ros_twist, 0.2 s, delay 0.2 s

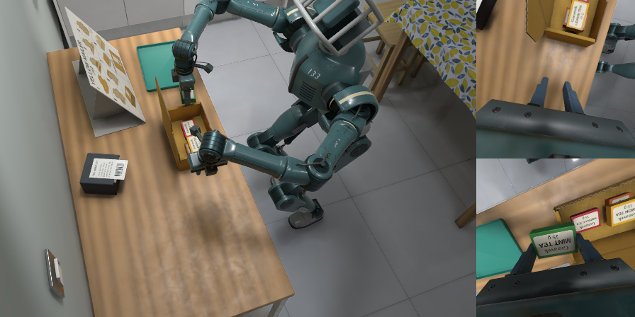R 517 -131 922, 1 0 -100, 12 99 0, 73. L 561 242 981, 3 -26 -97, -100 1 -4, 30. Base. Camera 770 920 2120, -24 -50 -83, -94 34 6

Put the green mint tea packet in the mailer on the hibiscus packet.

right_twist: {linear: {x: 0.032, y: 0.141, z: -0.115}, angular: {x: -0.01, y: 0.03, z: 0.18}}
right_gripper: {position: 0.069}
left_twist: {linear: {x: 0.000, y: 0.000, z: 0.000}, angular: {x: 0.00, y: 0.00, z: 0.00}}
left_gripper: {position: 0.030}
cmd_vel: {linear: {x: 0.000, y: 0.000}, angular: {z: 0.00}}
